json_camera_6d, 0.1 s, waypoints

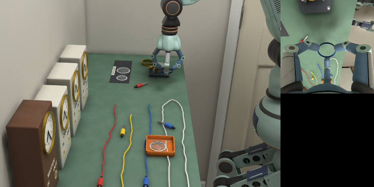R 102 -88 1485, -4 91 42, 82 27 -51, 43, tips 0 -30 132, 25 14 132, -26 14 132. Base. Camera 678, 3 -89 -46
{"arm": {"position": [0.102, -0.088, 1.485], "rotation": [0.575, -0.323, 0.752, 0.817, 0.270, -0.510], "gripper": 0.043, "thumb": [0.000, -0.030, 0.132], "index": [0.025, 0.014, 0.132], "middle": [-0.026, 0.014, 0.132]}, "base": [0.000, 0.000, 0.000]}

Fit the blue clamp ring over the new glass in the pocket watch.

{"arm": {"position": [0.094, -0.112, 1.529], "rotation": [0.630, -0.289, 0.721, 0.775, 0.283, -0.565], "gripper": 0.029, "thumb": [0.000, -0.028, 0.131], "index": [0.022, 0.012, 0.130], "middle": [-0.023, 0.012, 0.131]}, "base": [0.001, 0.000, 0.000]}
